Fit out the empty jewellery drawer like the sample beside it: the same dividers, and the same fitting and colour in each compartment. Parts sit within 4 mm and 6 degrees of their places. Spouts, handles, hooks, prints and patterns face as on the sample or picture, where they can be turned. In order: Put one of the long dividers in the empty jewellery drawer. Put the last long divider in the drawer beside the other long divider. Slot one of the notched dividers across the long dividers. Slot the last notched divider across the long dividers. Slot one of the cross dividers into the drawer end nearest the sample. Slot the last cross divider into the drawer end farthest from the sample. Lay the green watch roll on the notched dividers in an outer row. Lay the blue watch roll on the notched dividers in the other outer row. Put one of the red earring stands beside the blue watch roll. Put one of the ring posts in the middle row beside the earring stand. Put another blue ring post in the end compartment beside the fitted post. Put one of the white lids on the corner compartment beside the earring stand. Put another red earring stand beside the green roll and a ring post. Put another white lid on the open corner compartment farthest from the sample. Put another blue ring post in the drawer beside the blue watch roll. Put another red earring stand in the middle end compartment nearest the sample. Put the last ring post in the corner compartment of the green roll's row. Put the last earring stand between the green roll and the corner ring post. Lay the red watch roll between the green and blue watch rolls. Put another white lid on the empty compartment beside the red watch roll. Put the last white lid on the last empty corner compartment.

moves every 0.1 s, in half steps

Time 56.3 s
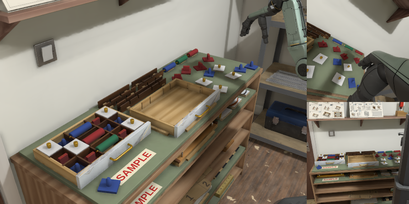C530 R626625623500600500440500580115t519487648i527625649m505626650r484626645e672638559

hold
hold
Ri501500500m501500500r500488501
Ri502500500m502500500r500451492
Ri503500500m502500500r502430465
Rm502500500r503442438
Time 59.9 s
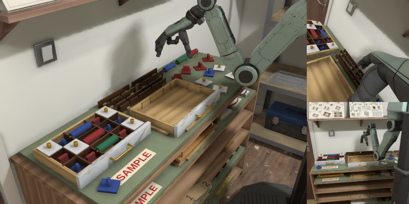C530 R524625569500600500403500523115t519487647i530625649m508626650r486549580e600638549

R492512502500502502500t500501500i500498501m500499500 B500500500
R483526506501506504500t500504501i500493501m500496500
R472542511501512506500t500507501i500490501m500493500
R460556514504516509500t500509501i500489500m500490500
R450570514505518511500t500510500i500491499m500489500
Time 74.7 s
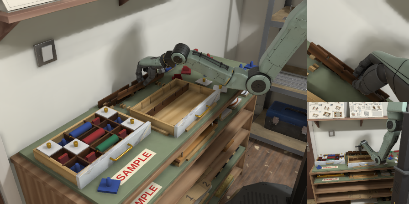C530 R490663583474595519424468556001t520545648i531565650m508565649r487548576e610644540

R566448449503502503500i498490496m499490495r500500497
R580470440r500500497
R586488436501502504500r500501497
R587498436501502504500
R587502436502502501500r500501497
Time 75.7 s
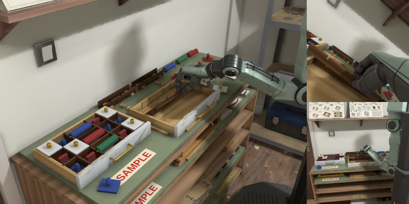C530 R534660550467592524428460557000t520545648i531565649m508565649r486550568e655651532

R521534485
R507524494500500498500
R501508498
hold
hold
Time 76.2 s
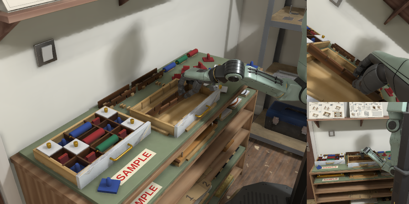C530 R535663549468592523428460557000t520545648i531565649m508565649r486552567e659650533

R500502500503498497500
R500504500506498492500
R500508500508498492500
R498512500507498494500
R500510500503498495500
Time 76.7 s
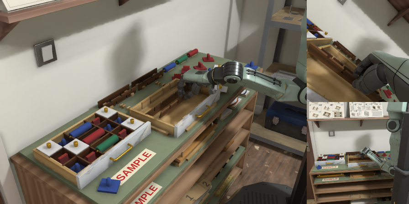C530 R535666549473592528425461554000t520545648i531565649m508565649r486552567e658650533

R500506500501500498500
R500504500
R500504498
R500502498499500502500
R500502500
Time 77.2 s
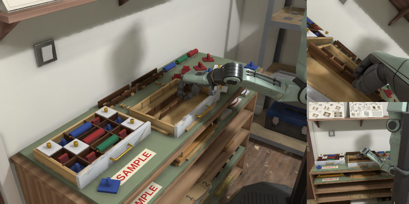C530 R535667549472592528425461554000t520545648i531565649m508565649r486552567e658650533

R500502502498500499500
R500502502494500493500
R493502506488500484500
R489502507482500478500
R493500504488500484500
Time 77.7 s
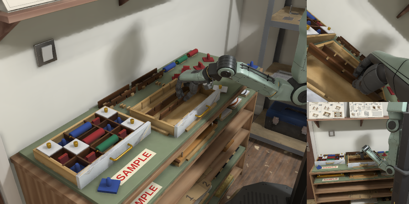C530 R534668550484597519421476557000t520545648i531565649m508565649r486552567e651651531

hold
R502500500500500498500
hold
hold
R499502502500500498500
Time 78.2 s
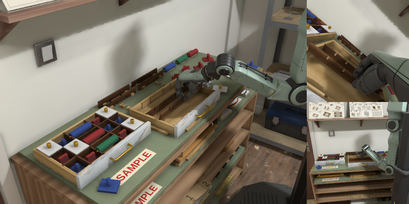C530 R534668550485597518421478557000t520545648i531565649m508565649r486552567e649651531

R499506502497500495500
R497510503493500489500
R495514503490500486500
R495518503490500486500
R495518503490500486500t501521492i498491497m499489494
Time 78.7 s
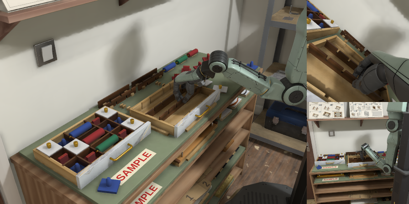C530 R533672550496599511419491558000t520545648i531565649m508565649r486552567e643651531

R496518501494500491500
R499520502
R500518502
R500512500500500500500
R500508500
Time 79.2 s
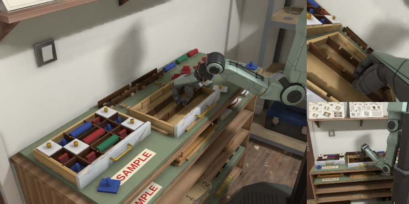C530 R533675551499600509419494558000t519545648i531565650m508565649r486552567e641651531

R500510500t501516494i498493497m500492496
R500506500t500505498i499498499m500497499
R500500500t500499500i500501500m500501500
hold
R500500500i500501500m500501500
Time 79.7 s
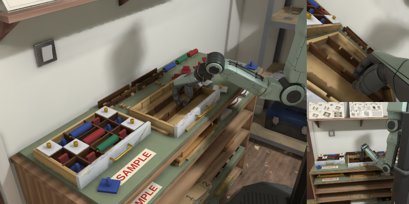C530 R533675551499600509419494558005t519543649i531567650m508567649r486552567e641651531

Rt500499500i500501500m500501500
Rt500497500i500503500m500503500
Rt500496500i500504500m499505500
Ri500504500m500504500r500499502
R500496500t501500500r500498506
R500480500t500498500i500504500m501503500r500499506
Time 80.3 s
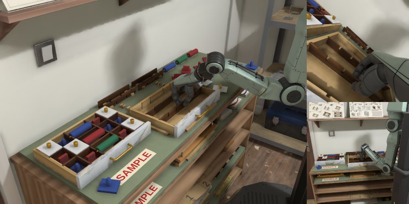C530 R533674551499600509419494558013t519540649i531571650m508571649r487550571e641651531

R494462501t500498500r500499506
R475448506501500504500r500499506
R452444514501500506500m500502501r500498505
R429456519503500505500r500499504
R413474523504500507500
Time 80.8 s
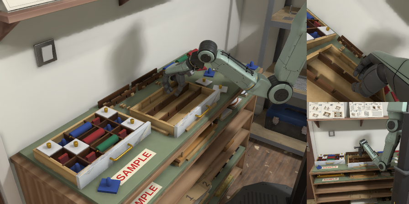C530 R523663553495599510419490558018t519538648i531574650m508575650r487549579e628649531

R406488527504500509500
R404496527505500511500
R404500527505500511500
R405502525505500511500
R403500525503500514500
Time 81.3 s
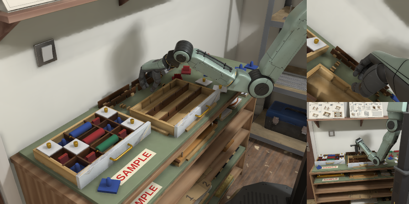C530 R493661561486598514421481558018t519538648i531574650m508575650r487549580e609644533

R404500527503500514500
R404504527505500511500
R405510525505500511500
R415524522505500511500
R429538519502500510500
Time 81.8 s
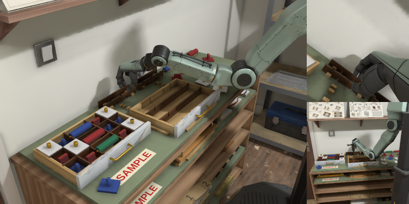C530 R468665568478596518423472557018t519538648i531574650m508575650r487549580e592635536

R456542513502498508500
R479540505
R494526501501500504500
hold
hold
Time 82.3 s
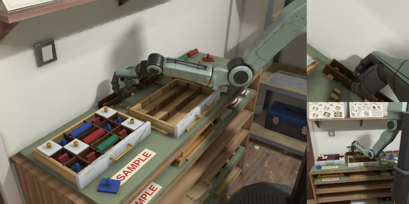C530 R463671570475595518423469556018t519538648i531574650m508575650r487549580e588632537

hold
R500506500
R500514502
R500522502
R500526500t500501500i500499500m500498500
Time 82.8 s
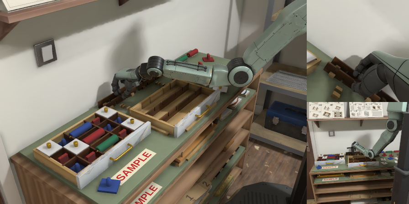C530 R463675570475595518423469556018t519538648i531574650m508575650r487549580e589632537

R500524500t500505500i500495500m500494500
R502520500
R502512500t500504500i500495500m500494500
Rt500504500i500495500m500494500
R500500500t500504500i500495500m500494500
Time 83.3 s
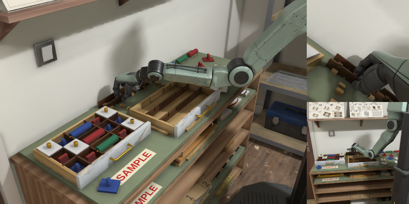C530 R463679570475595518423469556005t519543649i531567650m508567651r487549580e589633537

Rt500504500i500495500m500499499
Rt500501500i500499500m500498499
Rt501505498i499498499m500496498r500500499
R500498500t501510497i498496498m499493498r500500496
R500480500t502517494i498492497m499491496
R500458500500498500500t502522492i498489496m499488494r500500496
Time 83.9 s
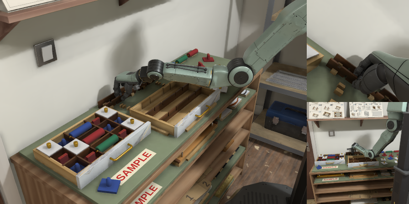C530 R463677570475595518423469556002t519545649i530565650m508565651r487549576e589633537

R506442499500488500500i498490496r500500497
R514436497500478498500t502523491i498489495m499488494r500500497
R529444491497470497500i498490496r500501497
R540456486497464495500r500501497
R545468481497462495500
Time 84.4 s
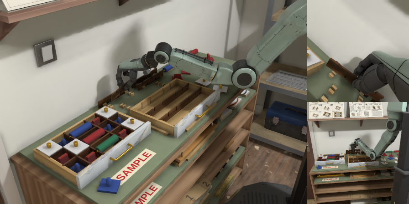C530 R467663568474596513414471542000t520545648i531565650m509565650r487550572e594636540

R547478481499462496500r500501497
R547488481499464496500
R547494483497464495500
R547498483496462493500r500501498
R545500481499462494500
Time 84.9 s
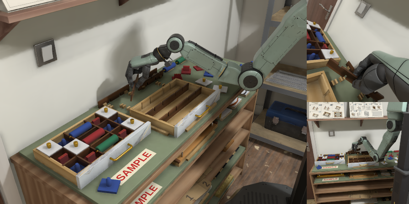C530 R482658562476597502403476505000t520545648i531565650m509565650r487551568e603640543

R545502481499464494500
R543502483499464494500
R543500483501462494500
R545502483501462494500
R545502481501464494500
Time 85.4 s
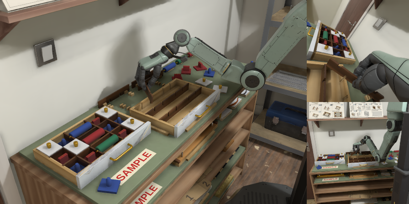C530 R494658556480598495407480471000t520545648i531565650m509565650r486552567e607641546

R545502481501464494500
R546502479501464494500
R549502480501464494500
R551502480501462494500
R552502477501462494500
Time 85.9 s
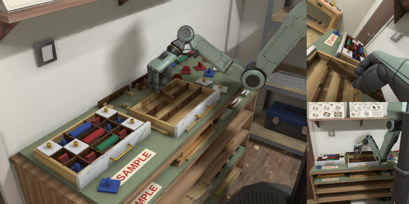C530 R508658550487599491421484440000t520545648i531565650m509565650r486552567e608642547

R554508475502466493500
R550518478503468495500
R533526484501476496500
R519530491499484496500
R508522498
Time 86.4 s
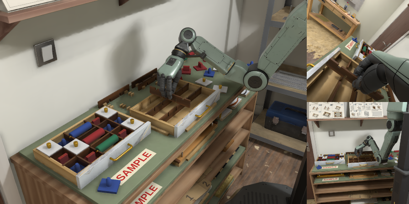C530 R519663545492599491439488422000t520545648i531565650m509565650r486552567e611643547

R500508500500498498500
R500500500
hold
hold
hold
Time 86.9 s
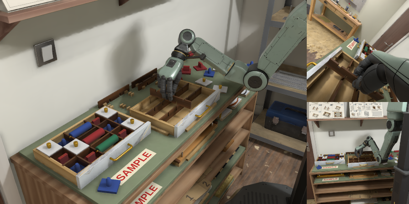C530 R519664545493599490440488421000t520545648i531565650m509565650r486552567e610643547

R498504500503498503500
R498506499504496507500
R497508497503496505500
R498508499
hold
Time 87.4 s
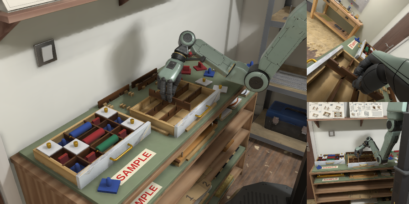C530 R518666545490599492442488419000t520545648i531565650m509565650r486552567e611643546

Rt503523491
hold
hold
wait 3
R501500498
hold
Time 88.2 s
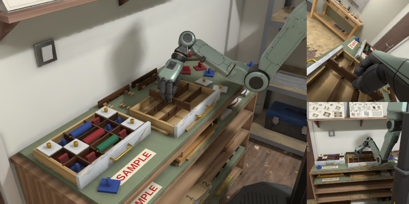C530 R518666545490599492442488419000t520545648i531565650m509565650r486552567e611643546

hold
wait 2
R499502502
R499506502
R500508500
R501506498
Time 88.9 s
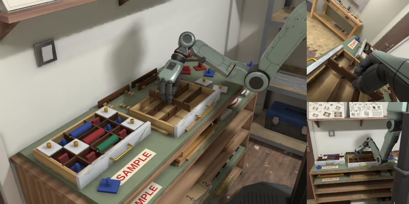C530 R518667545490599492442488419000t520545648i531565650m509565650r486552567e612644546

hold
R500504500498500499500
R500506502
R500504502498500499500
hold
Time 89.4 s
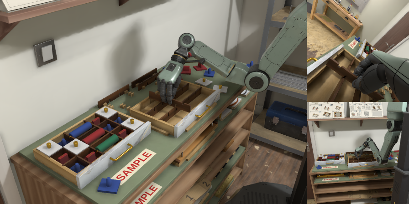C530 R518668545491599491442487420000t520545648i531565650m509565650r486552567e612643546

R500500500
hold
R500502500
R500510500502500500500
R500518498
R500524498
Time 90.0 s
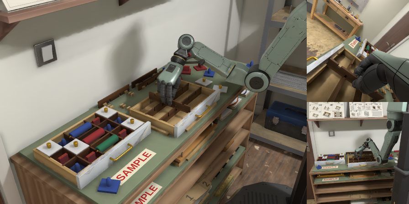C530 R518670545491599491442488420000t520545648i531565650m509565650r486552567e612644546

R500528500
R500526500
R501526498
R500524498
R500518500
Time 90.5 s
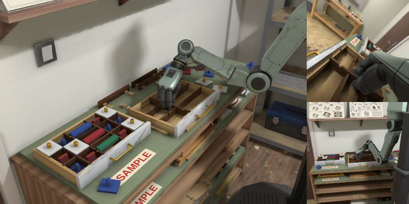C530 R518676545491599491442488420000t520545648i531565650m509565650r486552567e613644545

R500512500
R500510500t502517494i498493498m498491496
R500506500t501506498i499498499m499497499
R500500500t500499500i500500499m501500500
Ri500501500m501500500
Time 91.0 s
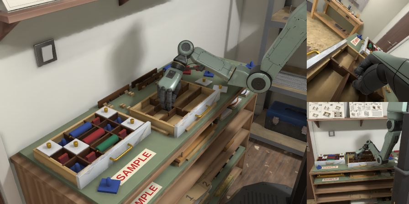C530 R518677545491599491442488420002t520544648i531566650m509566651r486552567e613644545

Rt500499500m500501500
Ri500501500
Rt500498500i500503500m500503499
Rt500495500i500506500m500507499r500499504
Rt500495500i500505500m499507499r500499506
